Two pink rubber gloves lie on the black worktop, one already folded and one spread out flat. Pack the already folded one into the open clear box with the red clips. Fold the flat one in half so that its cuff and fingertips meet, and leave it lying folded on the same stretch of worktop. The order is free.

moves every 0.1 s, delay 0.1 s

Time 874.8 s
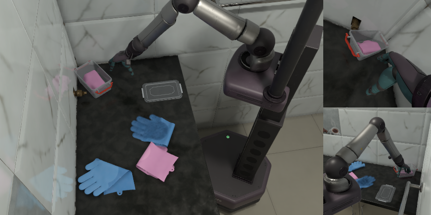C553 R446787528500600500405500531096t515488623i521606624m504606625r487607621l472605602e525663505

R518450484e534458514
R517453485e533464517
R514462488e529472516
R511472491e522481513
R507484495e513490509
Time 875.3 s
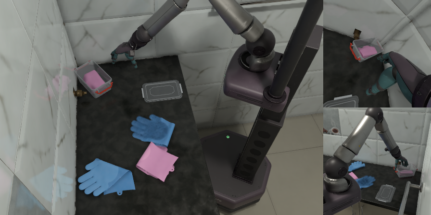C553 R452769523500600500405500531096t515488623i521606624m504606625r487607621l472605602e537649509

R504492498e506495506
Re502499504
R502498500
R502499500
hold
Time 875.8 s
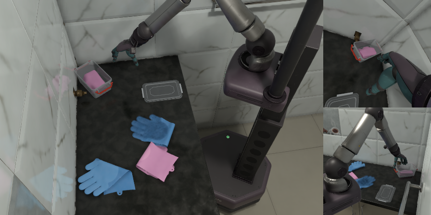C553 R453766522500600500405500531096t515488623i521606624m504606625r487607621l472605602e538648510

hold
hold
hold
hold
hold
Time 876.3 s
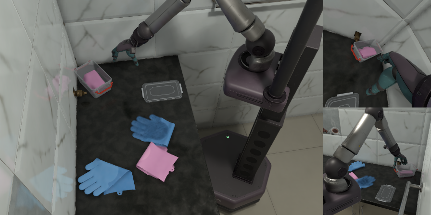C553 R453766522500600500405500531096t515488623i521606624m504606625r487607621l472605602e538648510

hold
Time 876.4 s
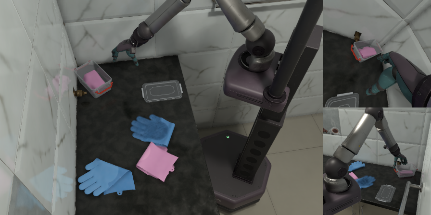C553 R453766522500600500405500531096t515488623i521606624m504606625r487607621l472605602e538648510

hold
hold
hold
hold
hold
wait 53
done
